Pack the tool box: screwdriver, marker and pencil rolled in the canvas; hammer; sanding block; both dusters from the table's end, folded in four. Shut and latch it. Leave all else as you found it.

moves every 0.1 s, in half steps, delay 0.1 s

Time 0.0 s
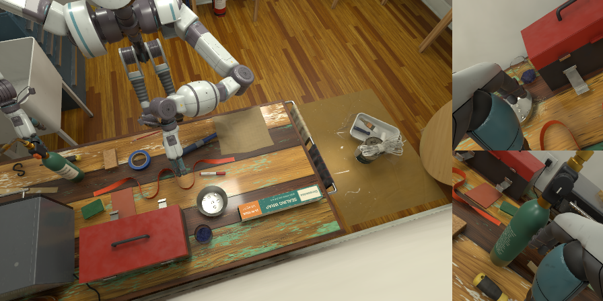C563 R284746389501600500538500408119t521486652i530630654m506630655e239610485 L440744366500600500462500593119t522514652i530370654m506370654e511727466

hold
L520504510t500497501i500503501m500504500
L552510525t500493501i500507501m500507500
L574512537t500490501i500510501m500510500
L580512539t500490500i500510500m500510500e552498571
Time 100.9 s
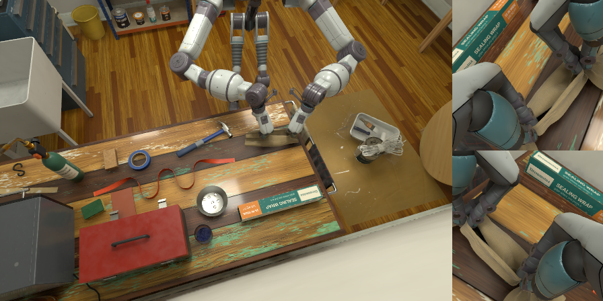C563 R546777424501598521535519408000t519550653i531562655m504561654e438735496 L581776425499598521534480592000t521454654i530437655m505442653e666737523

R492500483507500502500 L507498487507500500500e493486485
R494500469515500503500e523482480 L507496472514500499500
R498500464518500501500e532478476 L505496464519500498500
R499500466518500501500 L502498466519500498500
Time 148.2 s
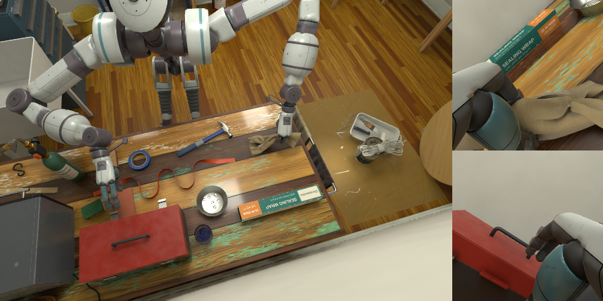C563 R386742323515582445522443421090t521502653i530613655m505613655e267725424 L565777412500600496499504600008t521462653i529432655m506436654e576639515

hold
hold
hold
hold
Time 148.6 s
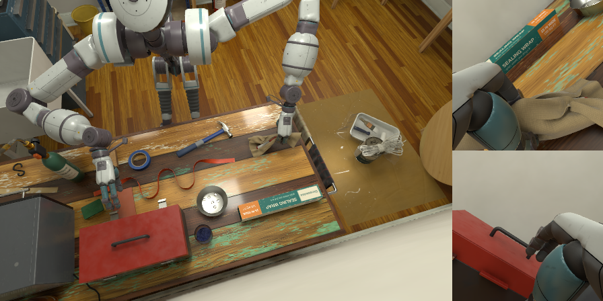C563 R386742323515582445522443421090t521502653i530613655m505613655e267725424 L565777412500600496499504600008t521462653i529432655m506437654e576639515

hold
hold
hold
L500508500
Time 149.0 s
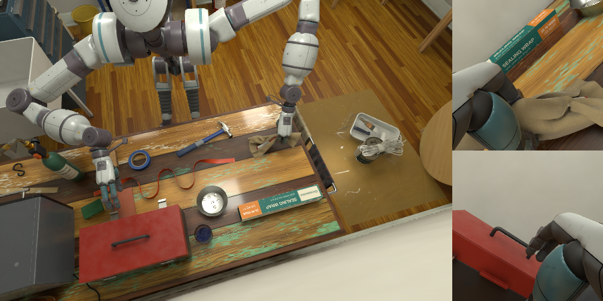C563 R386742323515582445522443421090t521502653i530613655m505613655e267725424 L565777412500600496499504600008t521462653i529432655m506437654e576639515

L500518500
L500522500
L500522500
L500522500
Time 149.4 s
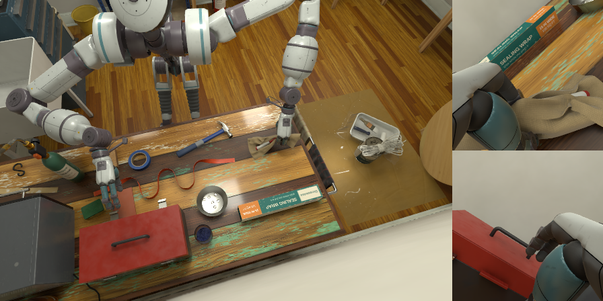C563 R386742323516582445522443421090t521502653i530613655m505613655e267725424 L565781412500600496499504600008t521462653i529432655m506437654e578643516

L500522500
L500520500
L498522501
L500522500
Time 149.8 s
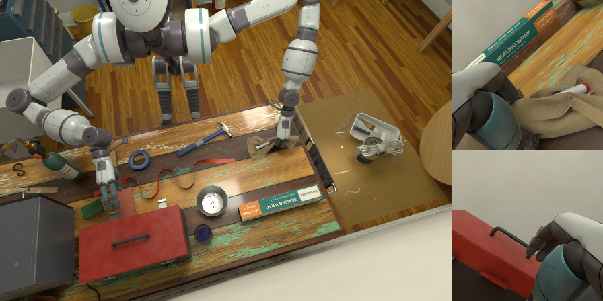C563 R386742323516582445522443421090t521502653i530613655m505613655e267725424 L565786412500600496499504600007t521462653i529432655m506437654e580649516

L500520500
L500514500t502492498i500503499m500494500
Lt501512500i501480501m500477501
Lt501527501i500466500m500463501
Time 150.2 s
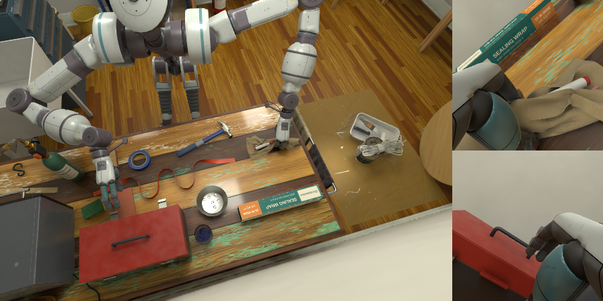C563 R386742323515582445522443421090t521502653i530613655m505613655e267725424 L565789412500600496499504600014t521462652i530429656m506428655e582652515

Lt500529501i500471500m500472500
Li500480499m500481499
Lt500506499i500491499m500491499
hold
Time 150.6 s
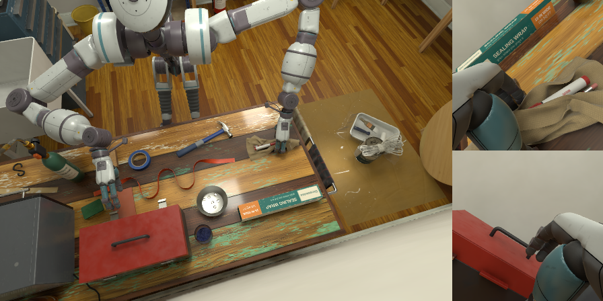C563 R386742323515582445522443421090t521502653i530613655m505613655e267725424 L565789412500600496499504600074t521490653i530396655m506396655e582652515

hold
hold
hold
hold
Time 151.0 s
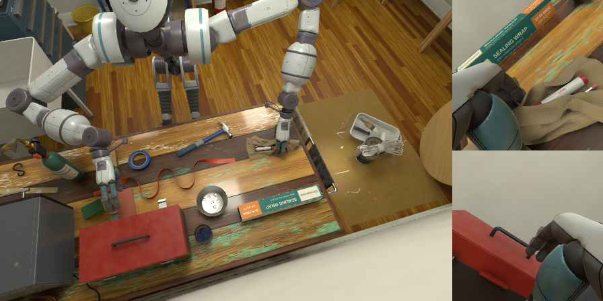C563 R386742323515582445522443421090t521502653i530613655m505613655e267725424 L565789412500600496499504600075t521490653i530394655m506394655e582652515

hold
hold
hold
hold
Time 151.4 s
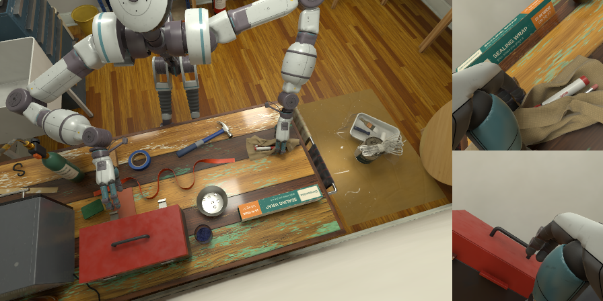C563 R386742323515582445522443421090t521502653i530613655m505613655e267725424 L565789412500600496499504600075t521490653i530394655m506394655e582652515

hold
L494478502
L487454503
L482442503
L485444504
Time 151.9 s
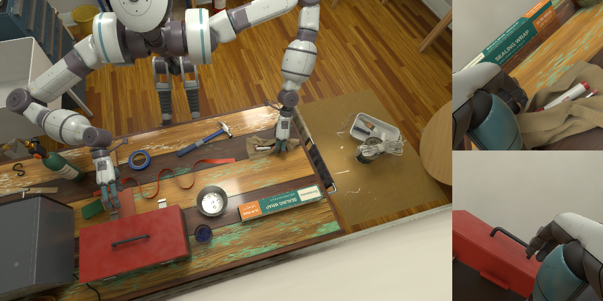C563 R386742323515582445522443421090t521502653i530613655m505613655e267725424 L563783412500600496499504600075t521490653i530394655m506394655e578644516

L501440502
L517436499
L524432499
L523436500
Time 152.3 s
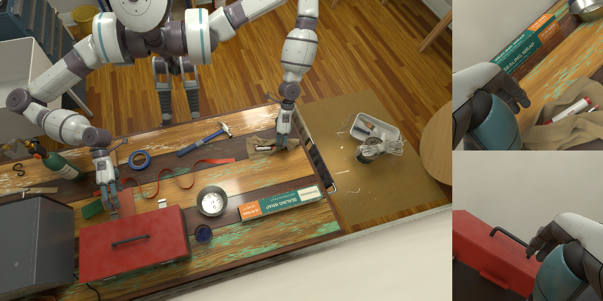C563 R386742323515582445522443421090t521502653i530613655m505613655e267725424 L565769413500600496499504600075t521490653i530394655m506394655e571629516

L513460500
hold
hold
hold
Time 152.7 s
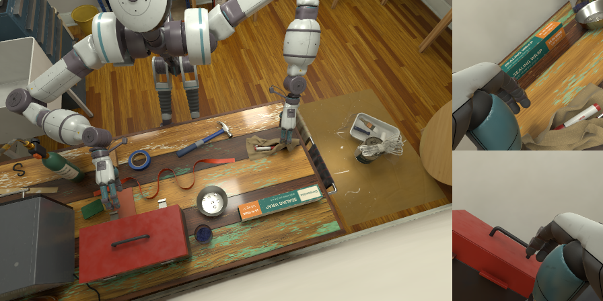C563 R386742323516582445522443421090t521502653i530613655m505613655e267725424 L567762413500600496499504600075t521490653i530394655m506394655e568623515

hold
hold
hold
R499500498 B500501499
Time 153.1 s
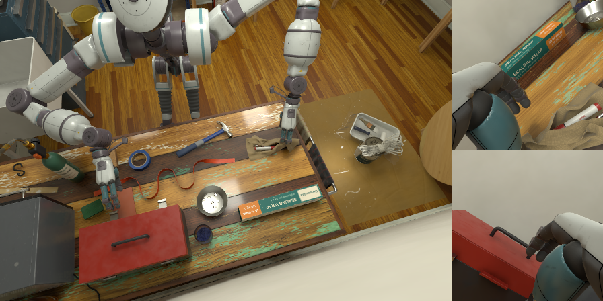C563 R386742323515582445522443421090t521502653i530613655m505613655e267725424 L567762413500600496499504600075t521490653i530394655m506394655e568623515

B499503498
R499500496500498500500 B499505497
R499500496 B499506497
R498500494500498500500 B499507496
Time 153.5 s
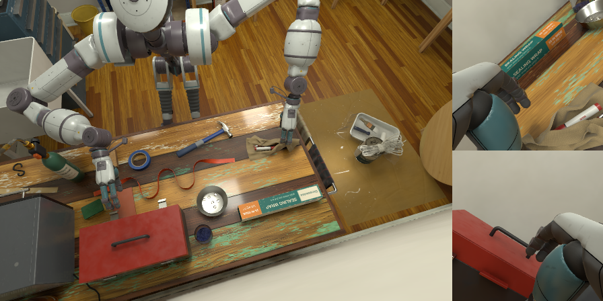C563 R386742323516582445523443421090t521502653i530613655m505613655e268724426 L568762412500600496500504600075t521490653i530394655m506394655e570624515

R498500494 B499508494
R497500492500498500500 B499510493
R498500491500496500500 B498511493
R498498491 B498512493
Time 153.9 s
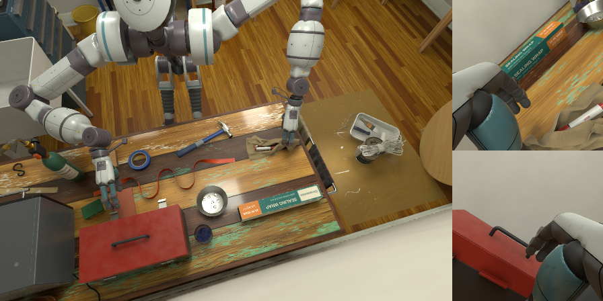C563 R385742323515582445522443421090t521502653i530613655m505613655e270724430 L569762410500600496502504600075t521490653i530394655m506394655e574624513

R496498491500498500500 B498513492
R494500489500496500500 B498514491
R495500486500496500500 B497515490
R496500488500496500500 B497515490
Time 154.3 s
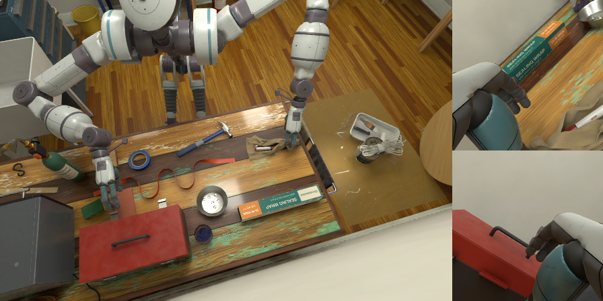C563 R386742323515582445523443421090t521502653i530613655m505613655e273723436 L573762408500600496504504600075t521490653i530394655m506394655e580624510

R494500489500496500500 B497516490
R493500488500496500500 B498516490
R495500486500496500500 B498516490
R495500486500496500500 B497516490
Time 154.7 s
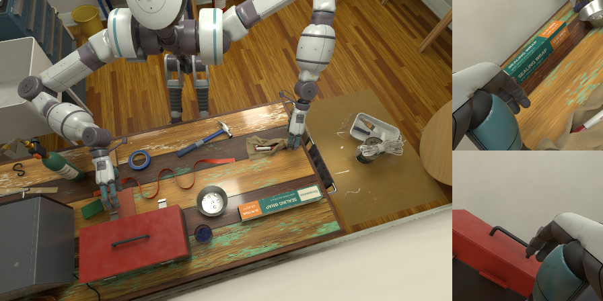C563 R386742323515582445523443421090t521502653i530613655m505613655e277722442 L576762405500600496507504600075t521490653i530394655m506394655e587623507

R493502488500496500500 B497516490
R494500489499496498500 B497516489
R494500489499496498500 L500498500 B497516490
R495500486500496500500 B498516490
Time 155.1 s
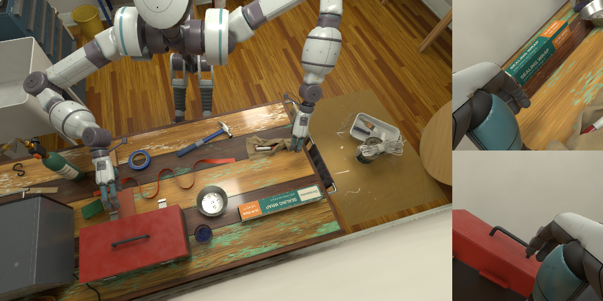C563 R385742323516582445522443421090t521502653i530613655m505613655e282721449 L580762402500600496511504599075t521490653i530394655m506394655e593623503

R495500486 B498515491
R496500488500496500500 B498514491
R494500489500496500500 B498513491
R493498490 B498512492
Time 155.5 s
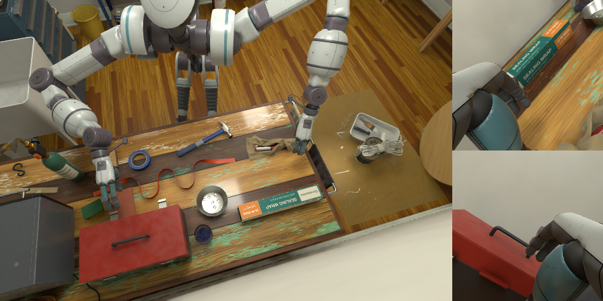C563 R386742323515582445523443421090t521502653i530613655m505613655e286720453 L583762398500600497513504599075t521490653i530394655m506394655e599623499

R494500492500498500500 B498512493
R497500492500496500500 B498511494
R498500494 B498509494
R498500494 B499507495
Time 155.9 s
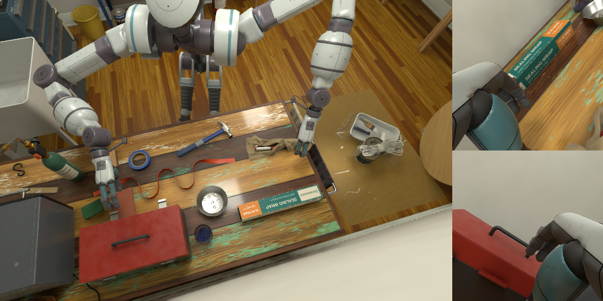C563 R386742323515582445523443421090t521502653i530613655m505613655e290719456 L586762396499600497516504599075t521490653i530394655m506394655e604623497

R496500495500498500500 B499506496
R496502495 B499505497
R498500497 B499503498
B500502499
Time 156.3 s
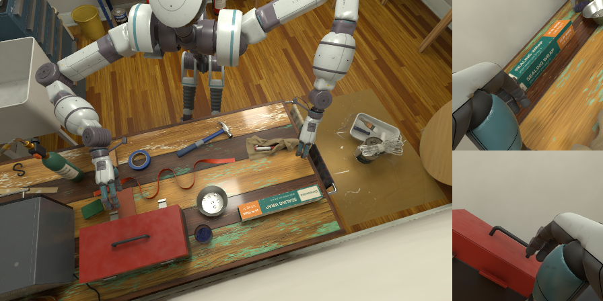C563 R385742323515582445522443421090t521502653i530613655m505613655e291719458 L587762395499600497517504599075t521490653i530394655m506394655e606623496

hold
hold
hold
hold
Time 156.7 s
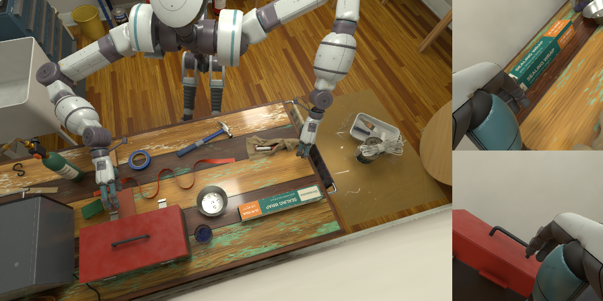C563 R385742323515582445522443421090t521502653i530613655m505613655e292719458 L587762394499600496517504599075t521490653i530394655m506394655e606623496

hold
R510510493488500497500t500502500i500498500m500498500
R517522487475500494500t500501500i500499500m500499500
R522532486471500492500t501504500i500497500m500498499
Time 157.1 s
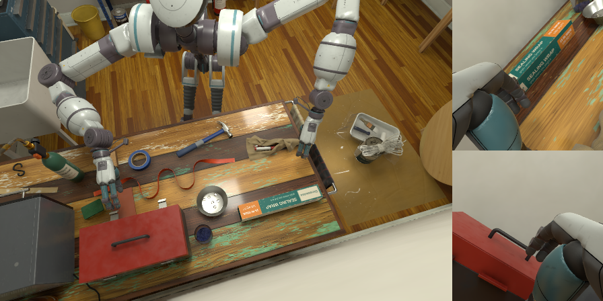C563 R387744322517577438521436426088t521503653i530612655m505612655e293725459 L587762395499600496517504599075t521490653i530394655m506394655e606623496

R523528485470500490500t500501500i500499500m500499500
R523528485468500492500t500502500i500498500m500499500
R522530483468500492500t500500499i501500500
R522530483468500492500t500500499i500501500
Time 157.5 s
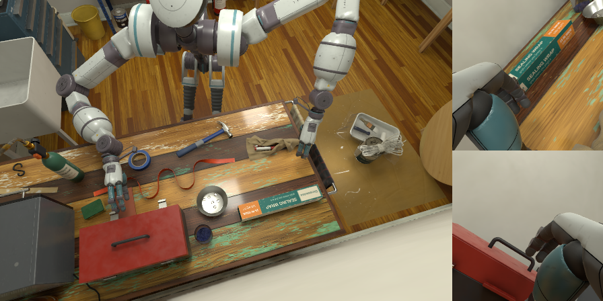C563 R392748318522560423517420442084t521506653i530610655m506611655e302748463 L587762395499600496517504599075t521490653i530394655m506394655e606623496

R522530483470500490500t500499500i500501500e596644533
R519530485471502492500e608638533
R519526485474502492500e625636535
R515522483481502495500t500501500e614608524
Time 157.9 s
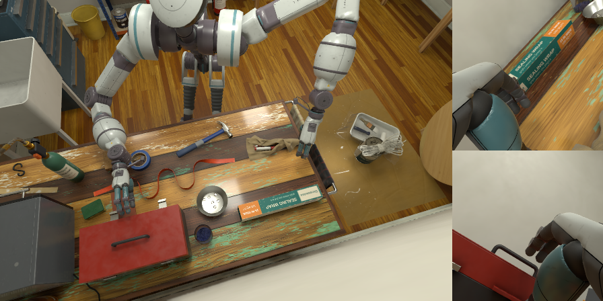C563 R397753314525542413512409460086t521505653i530611655m506611655e324776469 L587762395499600496517504599075t521490653i530394655m506394655e606623496

R510516480490502497500t500505500i500497500m500499500e571556504
R507506477t500502500i500499500e535520486
R506502475t500502500i500499500e520506480
R508504474i500499500m500498500e516504478
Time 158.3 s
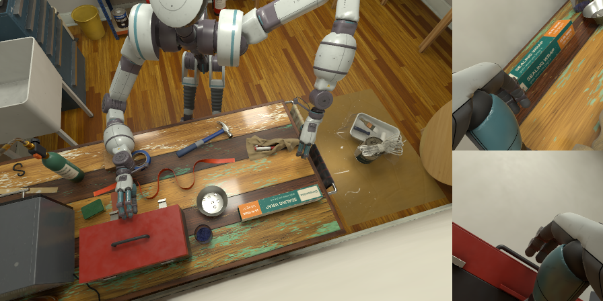C563 R398755309525538411510407464082t521507653i530609655m506610655e334783467 L587762395500600496517504599075t521490653i530394655m506394655e606623496

R508502474e515502476
R507502482e511502484
R504498492e504500492
Re500500497
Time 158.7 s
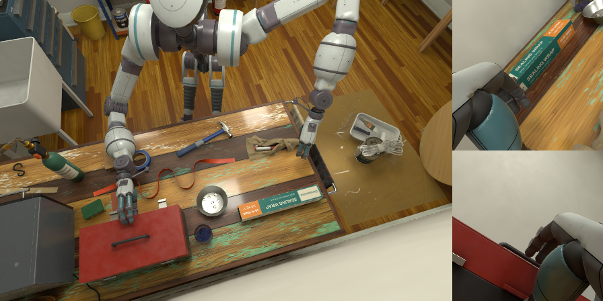C563 R400755305525538411510407464080t521508653i530609655m506608655e336784464 L587762394499600497517504599075t521490653i530394655m506394655e606623496

hold
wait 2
R499502498
hold
R502502499
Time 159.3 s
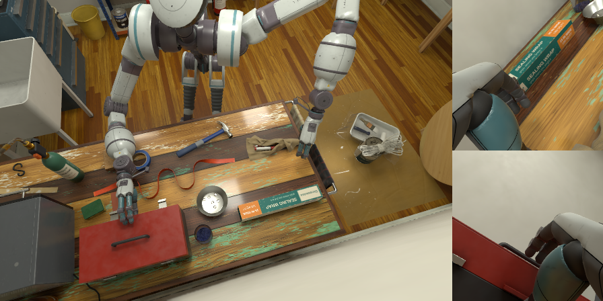C563 R400755305525538411510407464080t521508653i530609655m506608655e337784464 L587762395499600496517504599075t521490653i530394655m506394655e606623496

hold
R500500500
hold
Rt500502500i500498500m500498500
Rt500501500i500499500m500499500
R500498497t500505500i500497500m500498500
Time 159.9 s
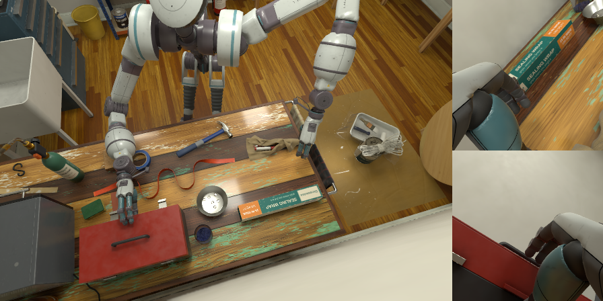C563 R400755305525538411510407464078t521509653i530607655m506607655e337784464 L587762395499600496517504599075t521490653i530394655m506394655e606623496

R502490496503500500500t500501500i500499500
R502484496506500501500t500502500i500499500
R501478494506500501500t500506500i500497500m500498500e442442474
R500476493508500501500t501510500i500494500m500497499e438434469
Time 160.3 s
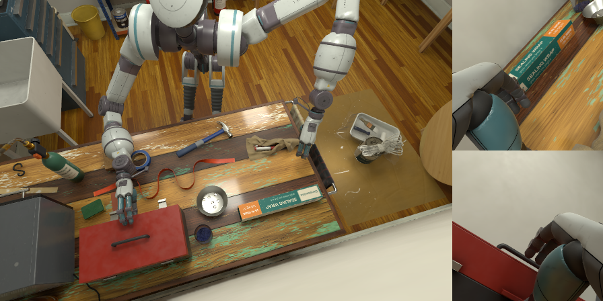C563 R400753304524541412510409461077t521508653i530605655m506606655e329776460 L587762395499600496517504599075t521490653i530394655m506394655e606623496

R500466493511502501500t501513500e438424462
R501462489513502500500t500503500i500502500m500501500e440418458
R502460486514500502500t499501500m500501501
R503460485514500502500i500503500
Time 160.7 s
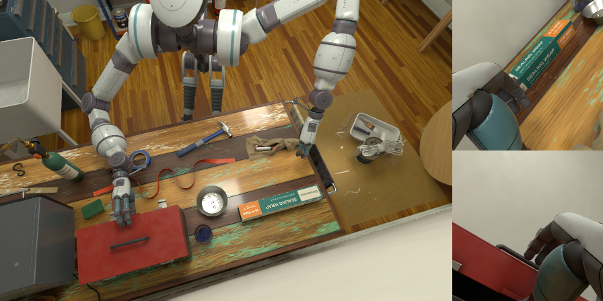C563 R400746302523549416511413453075t521509653i530604655m506605654e316760451 L587762395500600497517504599075t521490653i530394655m506394655e606623496

R504458482514500502500
R503460478514500502500t500505500
R503462475514502502500
R506466475514502502500t500507501
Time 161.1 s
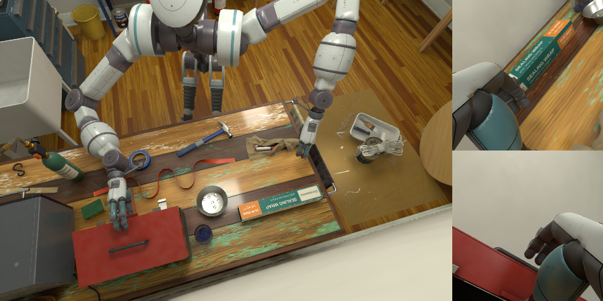C563 R401738298522557421511418444076t521508653i530604655m506605655e311745442 L587762395500600496517504599075t521490653i530394655m506394655e606623496

R503478485
R501492494t500508501
Rt500506500
Rt500506500
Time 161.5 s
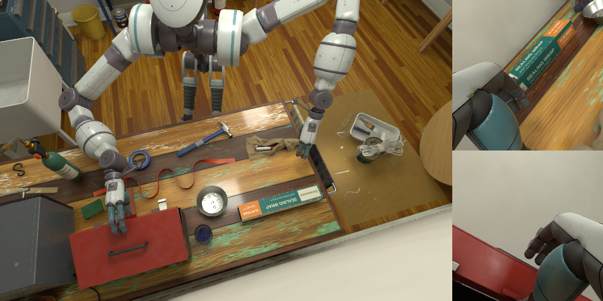C563 R401736296521560423511420441073t521511654i530604655m506605655e310740439 L587762395499600496517504599075t521490653i530394655m506394655e606623496

R502496496500500500500
R505484484506500501500t500505499e497466477
R508468471511502501500
R509460466514502502500
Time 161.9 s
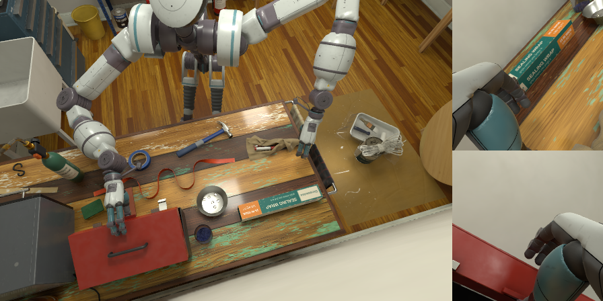C563 R402733293521563425511423438072t521512653i530604655m506604655e310734434 L587762395500600496517504599075t521490653i530394655m506394655e606623496

R509464466516502501500
R507464467514502502500
R508466464514502502500t500503500
R509466463514502502500t500502500
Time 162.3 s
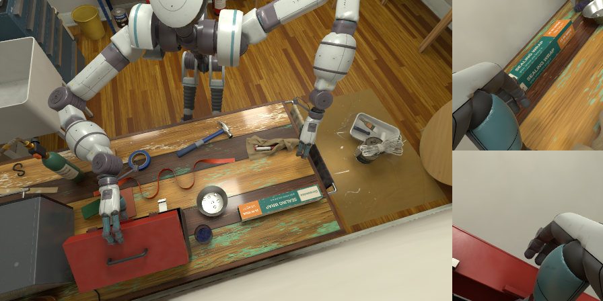C563 R404726285519571432511430429071t521513653i530604655m506604655e313723425 L587762395500600497517504599075t521490653i530394655m506394655e606623495

R509470463514504502500
R510472460516504501500e523446457
R511474459517502502500t500501501
R510474460517502502500
